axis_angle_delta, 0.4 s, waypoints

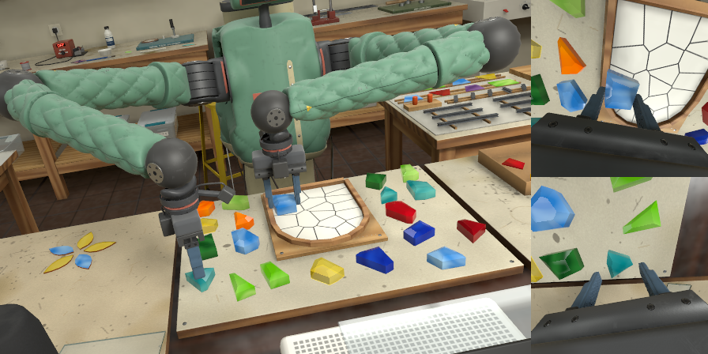R 793 -274 858, 0 0 -100, 99 17 0, 67. L 636 -73 869, -1 0 -100, 7 100 0, 49. Camera 1546 -165 1371, -90 6 -43, 13 98 -13

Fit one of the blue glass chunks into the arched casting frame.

right position: 0.1 0.2 -1.4; rotation: -0.99 -0.02 0.10 0.1
left position: 0.0 0.2 -1.3; rotation: -0.52 -0.59 -0.61 0.8; gripper: 3.9
